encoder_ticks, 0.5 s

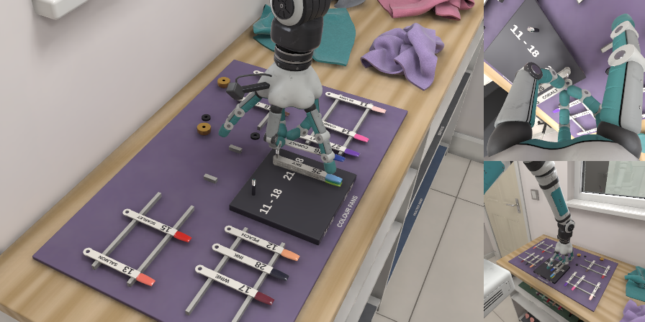R joints 9 44 110 14 27 73, 541 -46 71, 1 11 -99, -8 -99 -11, 11, tips 0 -13 133, 98 -32 141, 7 11 133, -8 12 132, -98 -31 140. Torso joints 753. Base. Camera 301 686 713, 30 -68 -67, -92 -40 1
2149,2545,3305,2210,2356,2878,11,0,-13,133,98,-32,141,7,11,133,-8,12,132,-98,-31,140,753,0,0,2048

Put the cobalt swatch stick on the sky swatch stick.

2146,2549,3308,2218,2351,2873,0,0,-10,131,98,-32,141,8,9,132,-8,9,131,-97,-31,141,753,0,0,2048
